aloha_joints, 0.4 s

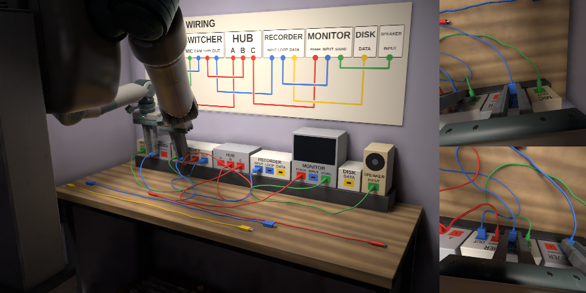R joints 49 -17 -39 46 8 -84 46, 722 112 85, 26 -3 -97, 10 99 0, 20. L joints 46 16 -27 61 30 -94 8, 743 269 88, 8 -1 -100, 11 99 0, 20. Torso joints 923. Base. Camera -598 -723 515, 86 44 -24, 45 -89 -3
[0.806, 0.273, -0.477, 1.058, 0.515, -1.646, 0.148, 0.15, 0.852, -0.305, -0.689, 0.799, 0.140, -1.458, 0.807, 0.15, 0.923, 0.000, 0.000, 0.000]

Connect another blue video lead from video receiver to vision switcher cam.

[0.839, 0.254, -0.481, 0.978, 0.507, -1.596, 0.125, 0.00, 0.896, -0.324, -0.677, 0.692, 0.145, -1.391, 0.792, 0.00, 0.923, 0.000, 0.000, 0.000]
